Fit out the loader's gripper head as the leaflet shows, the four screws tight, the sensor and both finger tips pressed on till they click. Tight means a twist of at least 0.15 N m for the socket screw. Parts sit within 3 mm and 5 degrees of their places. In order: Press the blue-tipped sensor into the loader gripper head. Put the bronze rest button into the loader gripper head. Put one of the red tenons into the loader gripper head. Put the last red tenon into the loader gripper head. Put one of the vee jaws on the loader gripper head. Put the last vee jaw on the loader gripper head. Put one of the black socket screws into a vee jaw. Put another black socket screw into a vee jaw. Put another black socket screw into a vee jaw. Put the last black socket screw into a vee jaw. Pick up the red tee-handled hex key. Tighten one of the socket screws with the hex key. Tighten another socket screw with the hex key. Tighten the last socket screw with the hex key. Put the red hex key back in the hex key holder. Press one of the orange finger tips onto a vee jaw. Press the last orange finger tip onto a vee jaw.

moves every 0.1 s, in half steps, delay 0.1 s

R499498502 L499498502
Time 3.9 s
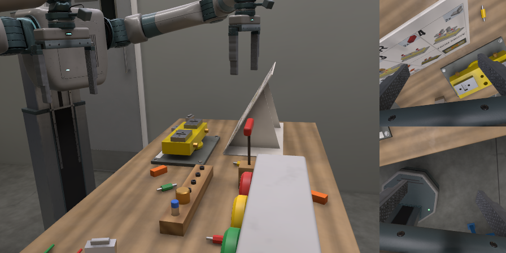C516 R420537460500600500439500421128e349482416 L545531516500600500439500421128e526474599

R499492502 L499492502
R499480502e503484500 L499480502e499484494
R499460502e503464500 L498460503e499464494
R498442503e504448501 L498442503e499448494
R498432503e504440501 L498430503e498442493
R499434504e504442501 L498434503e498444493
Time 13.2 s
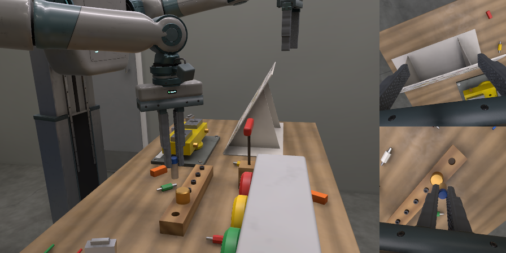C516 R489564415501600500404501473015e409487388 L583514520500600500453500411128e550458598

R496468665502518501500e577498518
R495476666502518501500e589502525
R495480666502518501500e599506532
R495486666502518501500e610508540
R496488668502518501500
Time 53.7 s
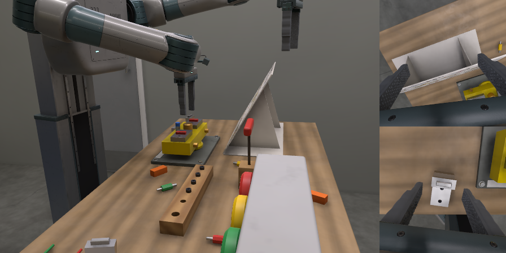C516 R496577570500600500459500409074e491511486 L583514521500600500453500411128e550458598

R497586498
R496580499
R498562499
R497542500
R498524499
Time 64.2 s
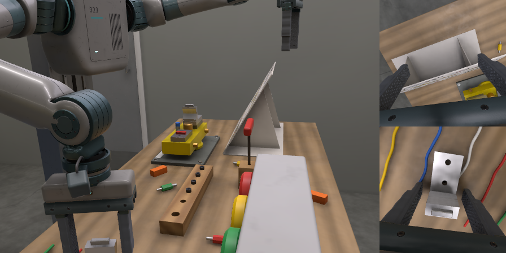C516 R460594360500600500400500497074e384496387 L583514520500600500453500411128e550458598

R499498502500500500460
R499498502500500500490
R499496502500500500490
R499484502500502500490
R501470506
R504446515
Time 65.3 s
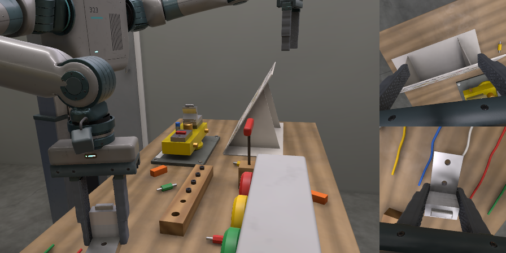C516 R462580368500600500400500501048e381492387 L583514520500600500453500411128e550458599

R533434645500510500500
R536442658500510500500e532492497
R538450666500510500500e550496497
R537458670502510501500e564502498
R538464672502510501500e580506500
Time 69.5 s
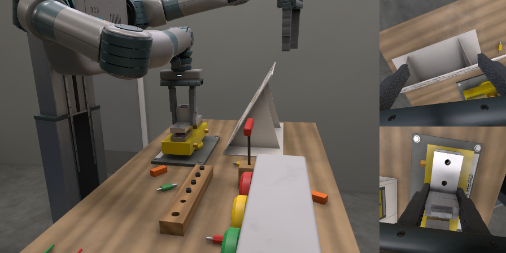C516 R493570502500600500404500529048e465507423 L583514520500600500453500411128e550458598

hold
R497506500
hold
hold
R497502500500500500512
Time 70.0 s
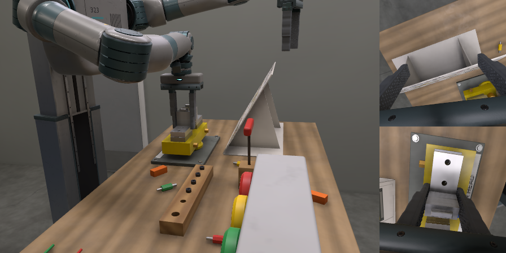C516 R493573502500600500404500529048e464508423 L583514520500600500453500411128e550458598

hold
hold
hold
R498496499
R498484499
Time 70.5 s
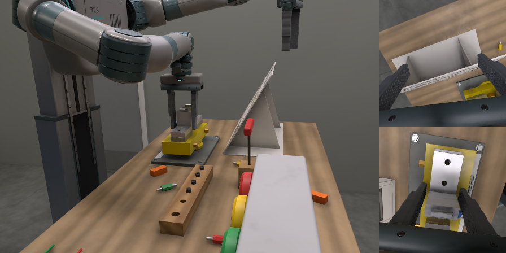C516 R493573502500600500404500528060e464508423 L583514520500600500453500411128e550458598

R498468499
R497442500
R497422500
R496414499500498500500
R495422494500494500500
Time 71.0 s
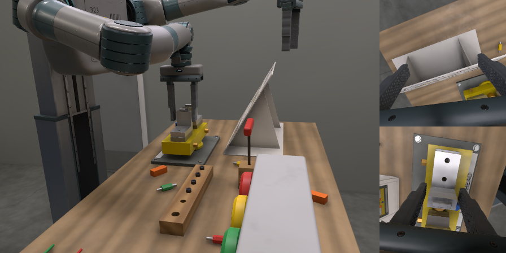C516 R493564502500600500404500529060e465504423 L583514520500600500453500411128e550458598

R490446473500482500500
R487470445500468500500
R484490408500448500500
R486500379500432500479
R497508365500420500500
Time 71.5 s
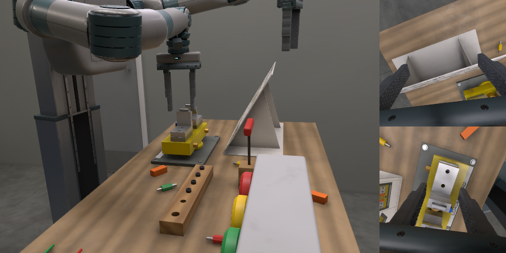C516 R491556490500600500400500505052e458496413 L583514520500600500453500411128e550458598

R510516360500412500500
R525528366500408500500e411486438
R541538376498406499500
R550552390498406499500
R553564407498408499500
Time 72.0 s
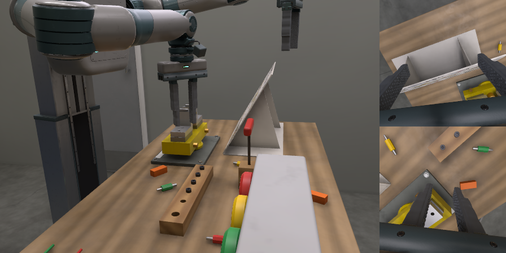C516 R495561467500600501412500452039e443494402 L583514520500600500453500411128e550458598

R547574428498416499500
R538580446498424499500
R526578465498436499500
R518572479498448499500
R510558490498464499500
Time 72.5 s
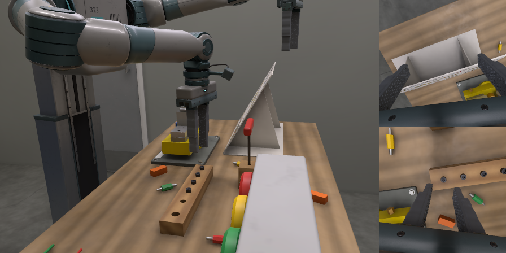C516 R504576454499600500448500414039e439498400 L583514520500600500453500411128e550458598

R505540496500476497500
R500524500
hold
hold
hold
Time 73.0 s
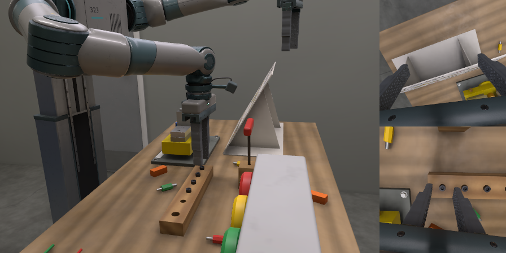C516 R505583453500600500461500408039e439502401 L583514520500600500453500411128e550458598

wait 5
R500504503
R500510503
R500520503
R499524502499498502500
R499524502
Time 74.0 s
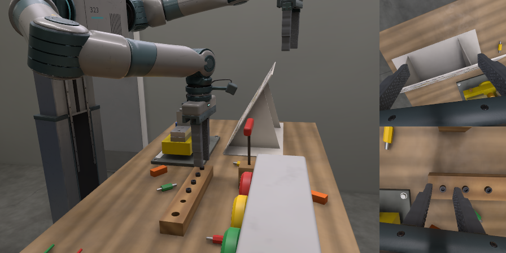C516 R505584454500600500461500408039e439503401 L583514520500600500453500411128e550458598

R499518502
hold
R499504502500500500461
hold
hold
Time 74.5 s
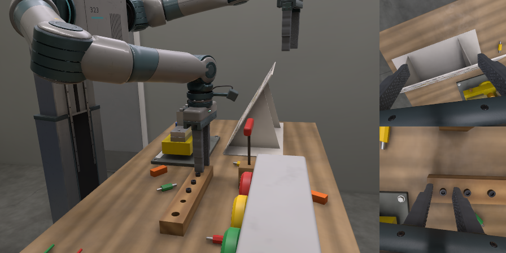C516 R505588454500600500461500408022e439504402 L583514520500600500453500411128e550458598

hold
R497496500
R497488500
R497474500
R499454502501494498500
R496436505500484500500
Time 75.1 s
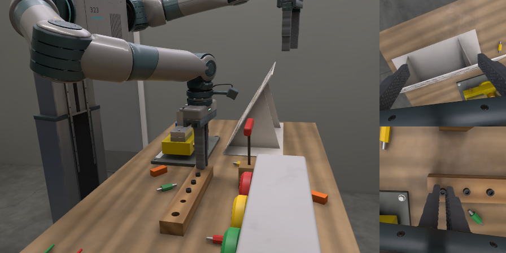C516 R505586454500600500462500408012e439504402 L583514520500600500453500411128e550458598

R492416514500464500500
R486404529500444500500
R473406555500424500500
R464414578500410500500
R454432601500402500500e546458522
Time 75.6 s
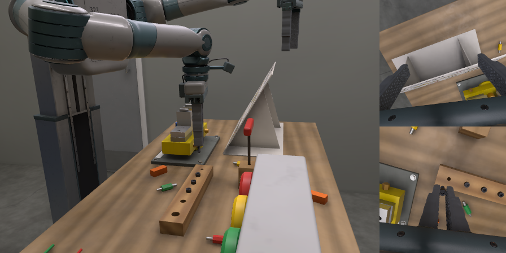C516 R503570459501600500492500400012e440495401 L583514520500600500453500411128e550458598

R447450613499402502500
R446470615499410502500
R448482609500420503500
R455490594502434501500
R462496577502448501500
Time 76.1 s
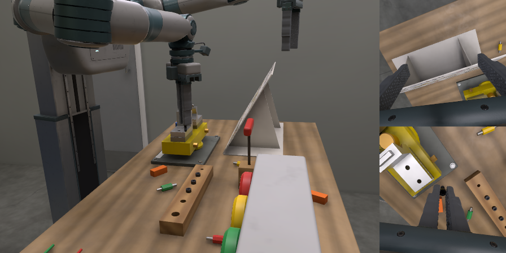C516 R493562481500600500555500417012e452489408 L583514520500600500453500411128e550457598

R472498554502462501500
R480498537500476500500
R487498520500486500500
hold
hold
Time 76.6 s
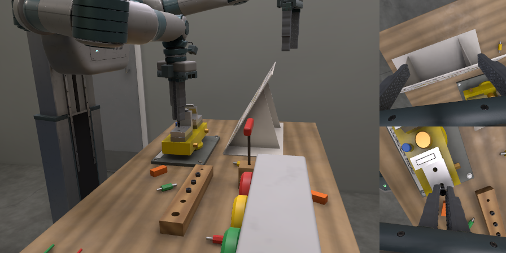C516 R489562489500600500569500428012e457490411 L583514520500600500453500411128e550457598

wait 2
R499506502
R499512502500502500500
R499516502
R499516502
R497516500
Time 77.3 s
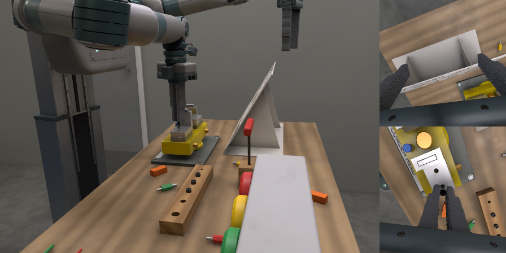C516 R489564489500600500569500428012e457491412 L583514520500600500453500411128e550457599

R497516500
hold
hold
hold
hold
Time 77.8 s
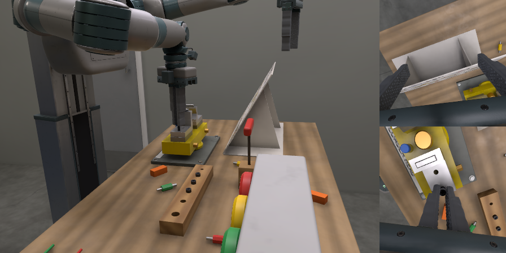C516 R489566489500600500569500428012e457493412 L583514520500600500453500411128e550457599

hold
hold
R497500500
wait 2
R497506500
R497512500
R497516500
R497516500500508500500
R498512499500548500500
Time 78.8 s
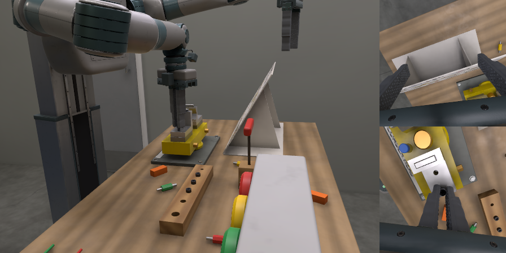C516 R489568489500600500569500427012e457494412 L583514520500600500453500411128e550457599

R497506500500596500500
R497504500501634498500
R497504500500652500500e493534502
R497504500500658500500
R497504500500660500500
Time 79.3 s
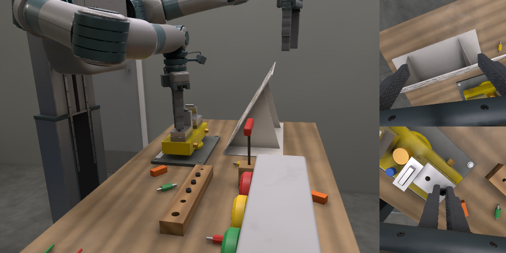C516 R489569489500600500516500401012e455499412 L583514520500600500453500411128e550457598

R497504500500662500500
R497504500501662498500
R497504500501662498500
R497504500501662498500
R496504499500662500500
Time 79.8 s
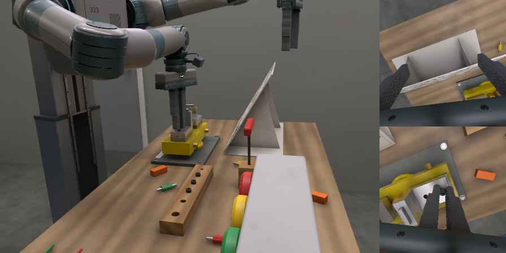C516 R489569489500600499421500439012e454505413 L583514520500600500453500411128e550458598

R496504499500662500500
R494504501500662500500
R494504501500664500500
R496504502500664500500e488542509
R496504502500662500500
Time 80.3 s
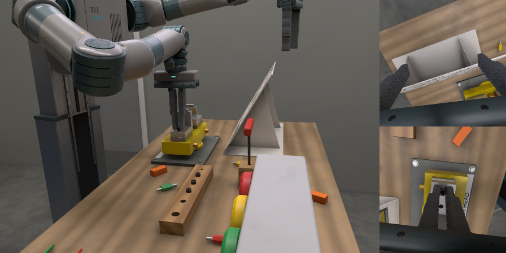C516 R489569489500600499409500542012e452514414 L583514520500600500453500411128e550458598

R496504502500662500500
R496504502500662500500
R496504502500662500500
R496504502500662500500
R496504502500662500500
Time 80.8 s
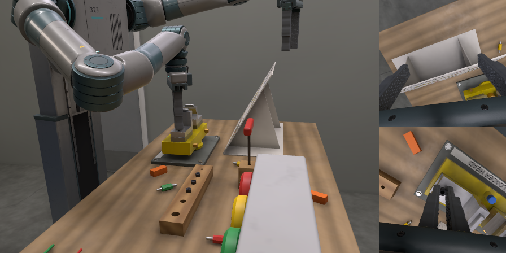C516 R489569489500600500507500600012e450524418 L583514520500600500453500411128e550458598

R496504502500662500500
R496504502500662500500
R498504503500654500500
R496504502500614500500
R496504502500568500500
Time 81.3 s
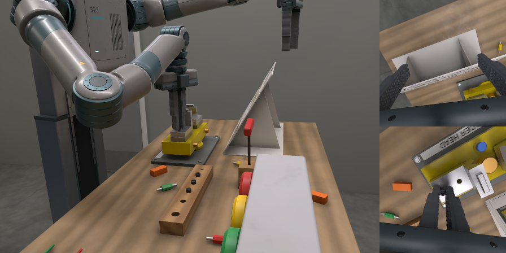C516 R489569489500600500586500551012e448532422 L583514520500600500453500411128e550458598

hold
R496504502
hold
hold
R496504502502500501513
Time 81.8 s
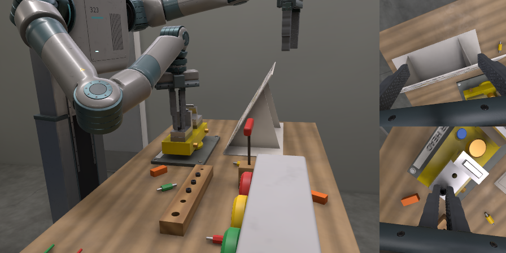C516 R489569489500600500597500523012e448535424 L583514520500600500453500411128e550458598

hold
hold
hold
R497496500
R497488500e508484493
R498478496498498499500e511470486
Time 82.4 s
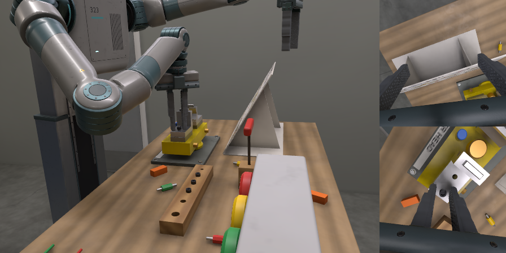C516 R489570489500600501597500523025e447535423 L583514520500600500453500411128e550458598

R502474481498490499500e506448465
R506476459500480500500e494428445
R511482426500468500500e473400417
R515490394500458500514e451374398
R520496367500450500500e434366395
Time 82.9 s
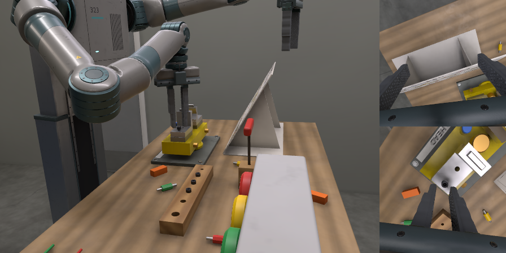C516 R490566484500600500595500532025e447525416 L583514520500600500453500411128e550458598

R522500351503446500500e418386406
R524506345503442500500
R524514345501440498500
R523526352501438498500
R521536363498438499500
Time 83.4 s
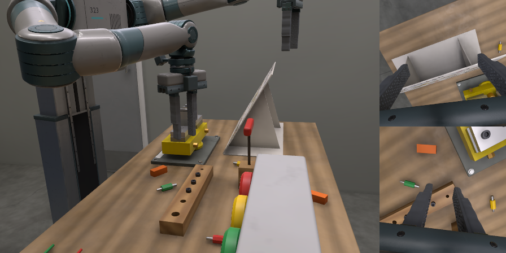C516 R495567457499600501577500564039e433505399 L583514520500600500453500411128e550458598

R517546385498442499500
R511554408498448499500
R508558436498458499500e478524499
R506556459498468499500e489528504
R501546478498478499500
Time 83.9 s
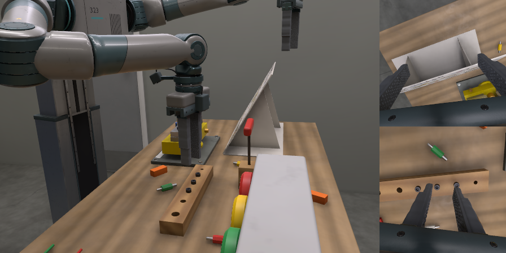C516 R498576435499600501548500587039e423505395 L583514520500600500453500411128e550458598

R501532488498486499500
R500518497
hold
hold
hold
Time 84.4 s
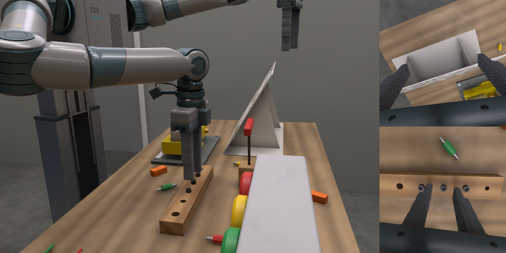C516 R499583431499600500539500592039e422508396 L583514520500600500453500411128e550458598

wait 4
R498498503
hold
hold
R499498502
hold
hold
R499504502
R499510502
R499520502
R498524503501498498500
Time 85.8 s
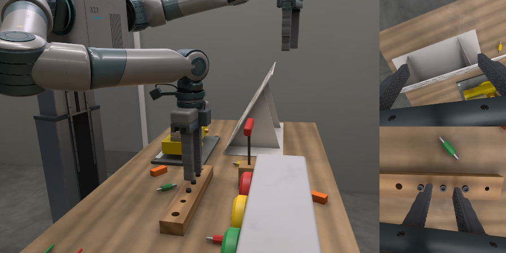C516 R499584432499600500539500592039e422509396 L583514520500600500453500411128e550458598

R498524503
R498518503
hold
R499504502498500499461
hold
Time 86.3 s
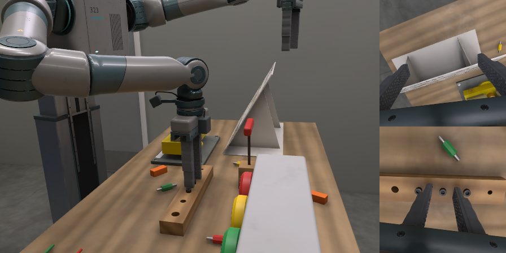C516 R499588432500600501538500592039e422510396 L583514520500600500453500411128e550458598

hold
R499498502
R499496502
R499486502
R499472502
R500450503500494500500
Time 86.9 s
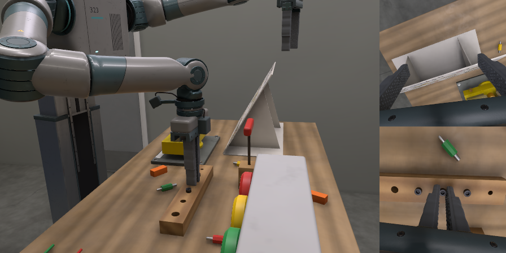C516 R499588432500600500538500592012e422510396 L583514520500600500453500411128e550458598

R500434507500484500500
R504420521502466501500
R509414542502446501500
R517416570500426500500
R521424598500412500500
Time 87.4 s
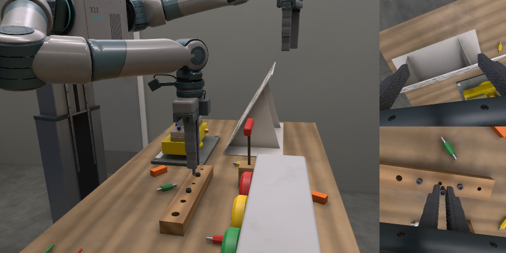C516 R499576434500600500524500597012e423505395 L583514520500600500453500411128e550458598

R519438624499402502500
R514450641499398502500
R503462652500396500500
R491472658500398500500e597486553
R476480658502402501500e592492557
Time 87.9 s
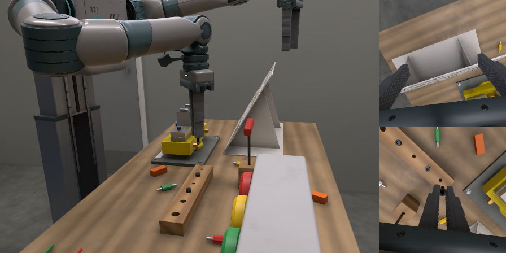C516 R503564457500600500461500592012e439500401 L583514520500600500453500411128e550458598

R466486652502408501500
R458492639502416501500
R456494622502426501500
R457498600502438501500
R460500580502450501500
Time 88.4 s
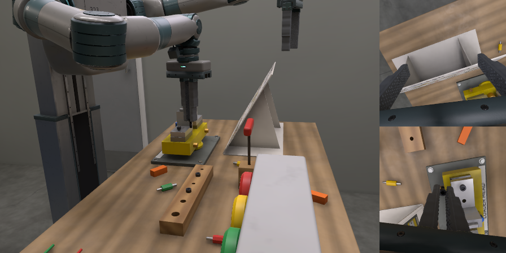C516 R498561486500600500415500553012e456500412 L583514520500600500453500411128e550458598

R468500556500462500500
R477500538500474500500
R486500522
hold
hold
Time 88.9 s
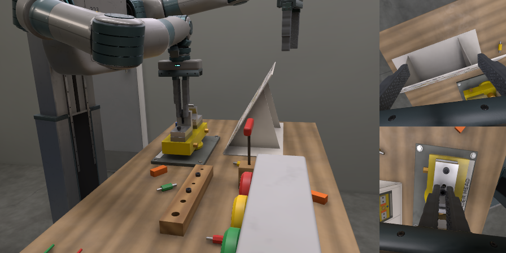C516 R492562497500600500404500529012e463501419 L583514520500600500453500411128e550458598

hold
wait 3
R497498498
hold
hold
hold
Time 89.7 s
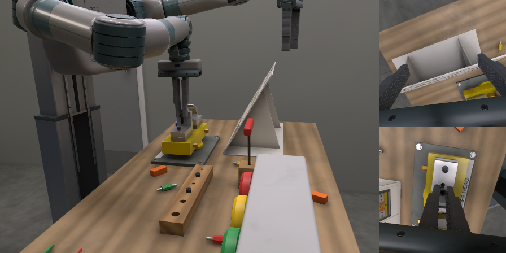C516 R492562498500600500404500528012e463501419 L583514520500600500453500411128e550458598

hold
R496506499
R497510498
R497516498
R498516499501500498500
R497516500
R497516500
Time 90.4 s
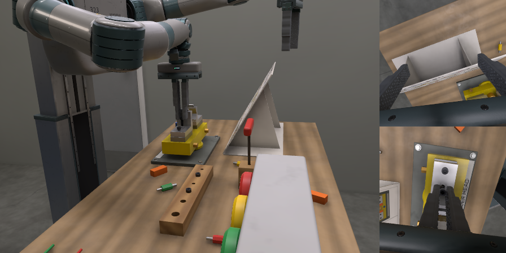C516 R492564497500600500404500528012e462503419 L583514520500600500453500411128e550458598

R497512500
hold
hold
hold
hold
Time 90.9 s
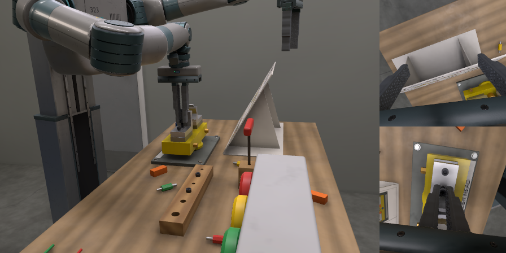C516 R492566497500600500404500528012e461504418 L583514520500600500453500411128e550458598

R497504500
R497510500
R497516500
R498516499
R498512499
hold
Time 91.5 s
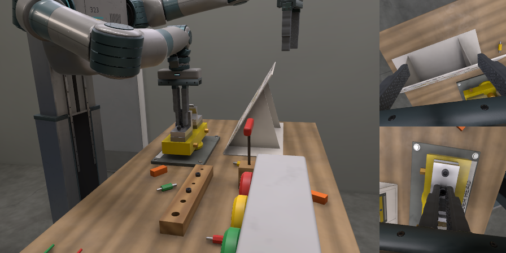C516 R492569497500600501404500528012e461505418 L583514520500600500453500411128e550458598

R496502499
hold
hold
R496502499499500502513
hold
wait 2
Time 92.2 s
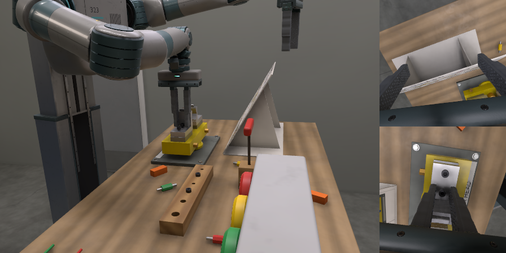C516 R491570497500600500404500528025e461506419 L583514520500600500453500411128e550458598

R497492500
R498480499
R501474486
R506474459501502498500
R512482424501504498500
R520488387500506500500
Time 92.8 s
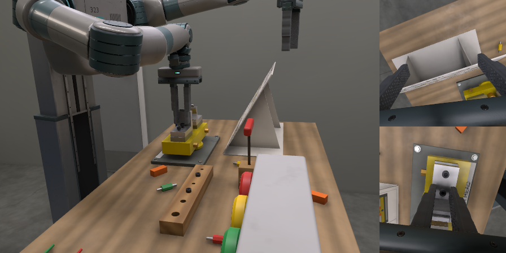C516 R492567496500600500404500528025e460504417 L583514520500600500453500411128e550458598

R523496360500506500514
R526504342500508500500
R528516336500508500500
R528526336498508499500
R526538349498508499500e424496458
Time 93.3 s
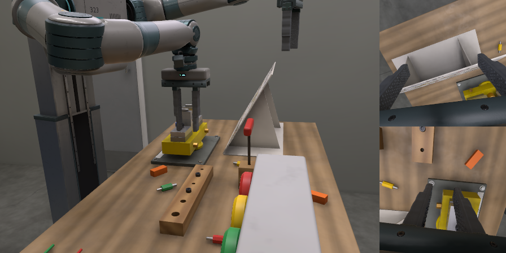C516 R497567466499600501406499533039e440500401 L583514520500600500453500411128e550458598

R521552368498508499500
R516560399
R510564430498506499500
R506558459
R503546480
